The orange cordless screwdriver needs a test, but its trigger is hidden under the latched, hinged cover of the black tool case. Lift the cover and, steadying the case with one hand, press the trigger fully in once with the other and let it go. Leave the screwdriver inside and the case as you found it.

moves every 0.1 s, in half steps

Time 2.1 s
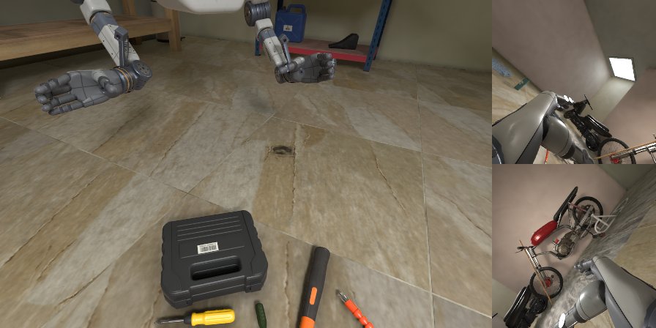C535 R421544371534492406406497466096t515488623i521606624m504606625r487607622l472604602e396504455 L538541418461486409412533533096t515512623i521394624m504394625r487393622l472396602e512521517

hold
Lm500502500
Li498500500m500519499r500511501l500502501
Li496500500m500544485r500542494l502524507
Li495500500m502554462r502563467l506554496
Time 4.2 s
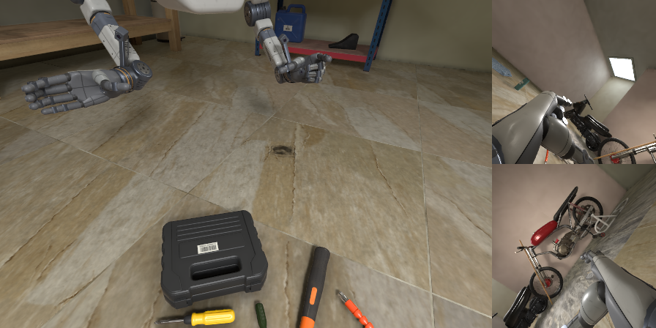C535 R421544371534492406406497466096t515464606i521629607m504631608r487631604l470623586e396504455 L538541418461486409412533533072t515512623i515394624m506456575r490460566l479461560e512521517

R530504485500486497500
R550506478501478496500e503512487
R569506473502470497500e507516485
R588508470502462497500e507518478
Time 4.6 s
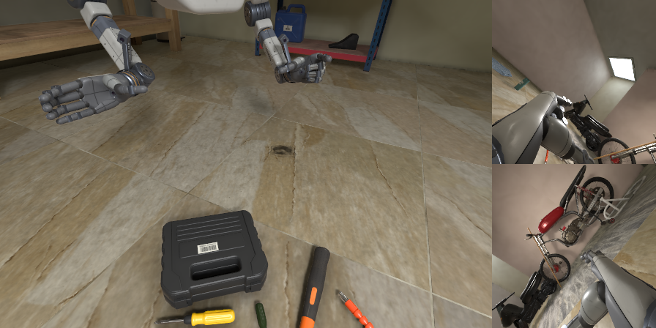C535 R434545367551492414414500449096t515464606i521629607m504631608r487631604l470623586e396507452 L538541418461486409412533533072t515512623i515394624m506456575r490460566l479461560e512521517

R607508467504454498500e508522468
R622510471504446501500e507524462
R631510479503442505500e508524458
R635512490504440511500e510524455
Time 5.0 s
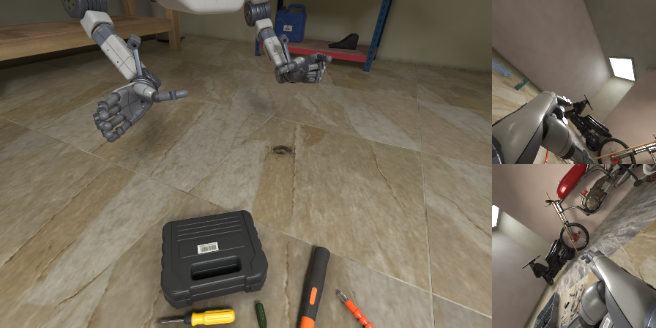C535 R458547362577494436436500423096t515464606i521630607m504631608r487631604l470623586e398512445 L538541418461486409412533533072t515512623i515394624m506456575r490460566l479461560e512521517

R639518498505436517500e512522449
R630524506504436524500e512520446
R621530511504438531500e512518443
R606540515503442538500e513516442
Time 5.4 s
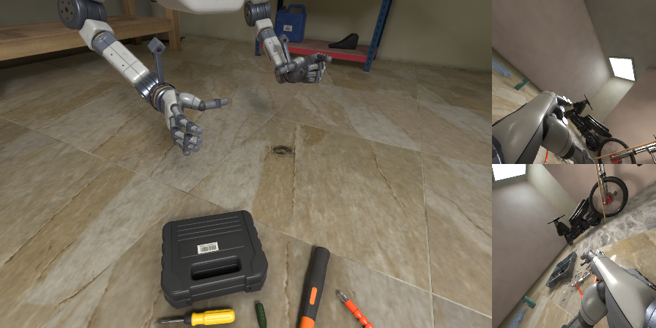C535 R488553364597511478479496402096t515464606i521630607m504631608r487631604l470623586e402517433 L538542418461486409412533533072t515512623i515394624m506456575r490460566l479461560e512521517

R584548513502448545500e516512441
R565554505499454553500e517508440
R542556495497460556500
R519556482494470556500
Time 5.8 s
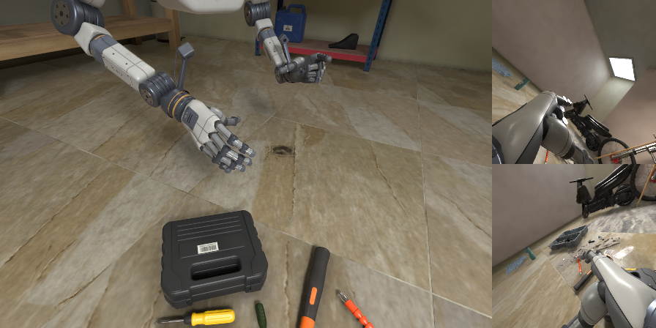C535 R503567366585550513518496402096t515464606i521630607m504631608r487631604l470623586e405519419 L538542418461486409412533533072t515512623i515394624m506456575r490460566l479461560e512521517

R502552468490478558500e518500448
R486544456488486557500e514496447
R475534445488494554500e513494451
R467526441487498549500e513494457
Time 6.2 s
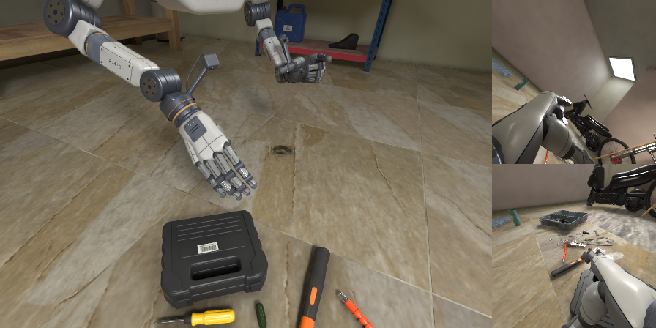C535 R498577356557581514527498404096t515464606i521630607m504631608r487631604l470623586e409519408 L538541418461486409412533533072t515512623i515394624m506456575r490460566l479461560e512521517

R465516444487502543500e512492466
R465508444487504539500e511492470
R468500450488506531500e508492473
R473498461490506523500e505494481
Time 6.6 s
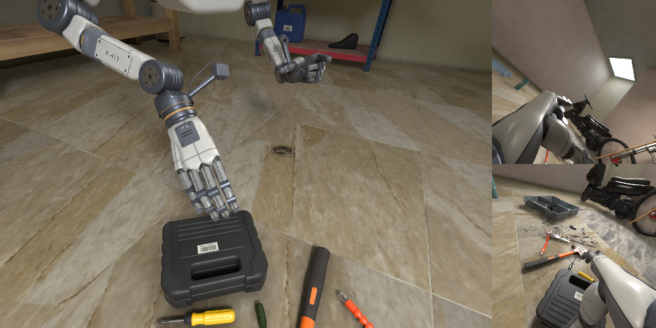C535 R490578344534594505524496403096t515464606i521630607m504631608r487631604l470623586e411517401 L538542418461486409412533533072t515512623i515394624m506456575r490460566l479461560e512521517

R480496471492506517500e504496488
R486498482496504512500
R495498493
hold
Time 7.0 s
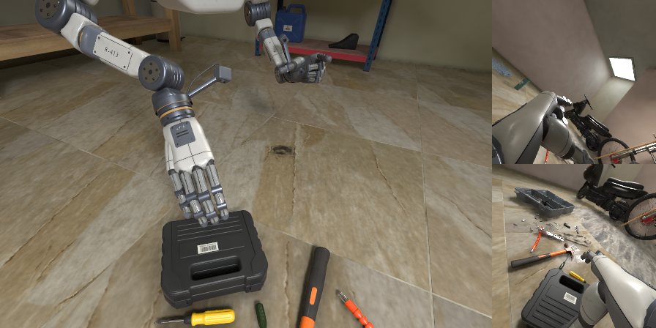C535 R487578341528596502522495403096t515464606i521630607m504631608r487631604l470623586e412516399 L538541418461486409412533533072t515512623i515394624m506456575r490460566l479461560e512521517

hold
R502510501
R502522501
R500540500
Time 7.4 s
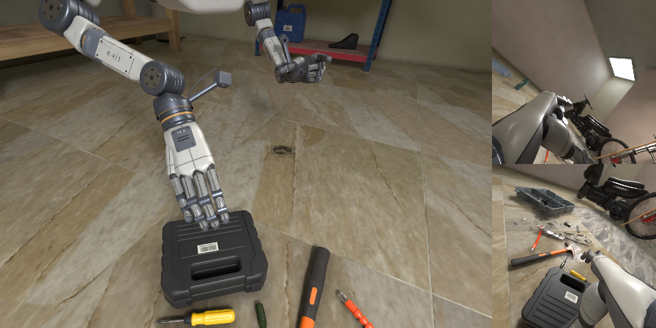C535 R487581341528596502522495403096t515464606i521630607m504631608r487631604l470623586e413517399 L538541418461486409412533533072t515512623i515394624m506456575r490460566l479461560e512521517

R500554500498500499500
R500562500
R502560501
R503544500
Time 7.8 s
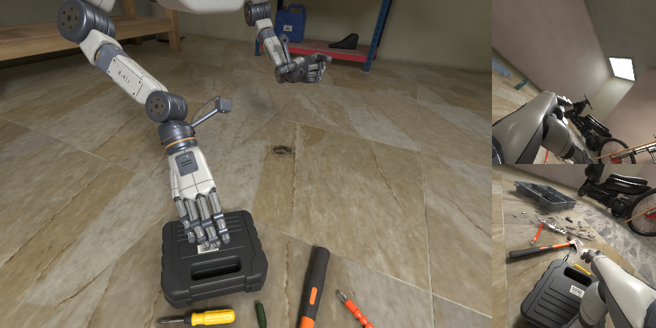C535 R487594341528596501523495403096t515464606i521630607m504631608r487631604l470623586e418521402 L538541418461486409412533533072t515512623i515394624m506456575r490460566l479461560e512521517

R500528500
R500512500
hold
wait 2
R500502500
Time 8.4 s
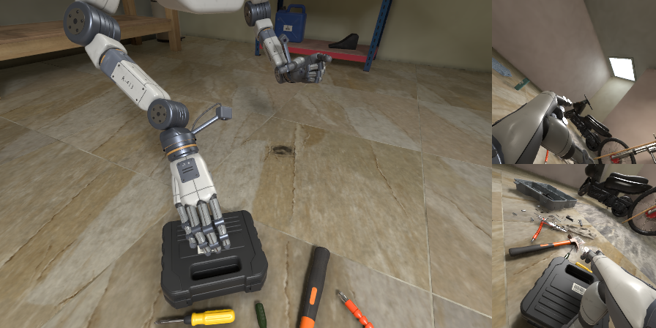C535 R487597341528596501522495403096t515464606i521630607m504631608r487631604l470623586e421522402 L538541418461486409412533533072t515512623i515394624m506456575r490460566l479461560e512521517

R500510500e498508496 L500510500e500510500
R500524500e497522495 L500524500e500524500
R500532500e497532498 L500532500e500534500
R500528500e497530500 L500528500e500530500
